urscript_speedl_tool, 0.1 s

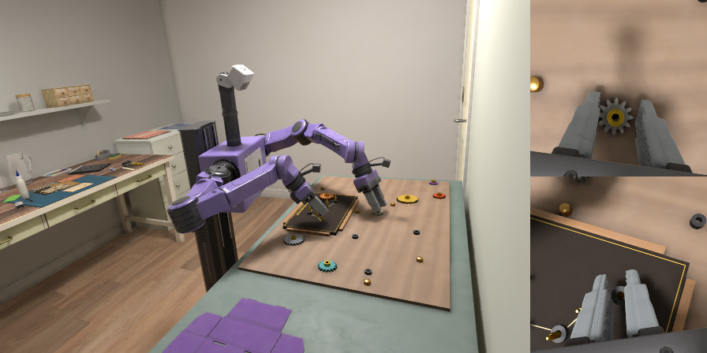R 143 488 1080, 61 79 2, 3 0 -100, 18. L 348 513 1120, 33 90 -28, -65 0 -76, 38. Base. Camera 1356, -3 31 95, 99 11 0

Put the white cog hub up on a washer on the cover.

speedl(in_tool([-0.017, -0.001, 0.020, 0.00, 0.00, 0.00]), a=5) # right
rq_move(255) # right
speedl(in_tool([-0.002, 0.005, 0.019, 0.00, 0.00, 0.00]), a=5) # left
rq_move(152) # left
set_base([0.000, 0.000, 0.00])
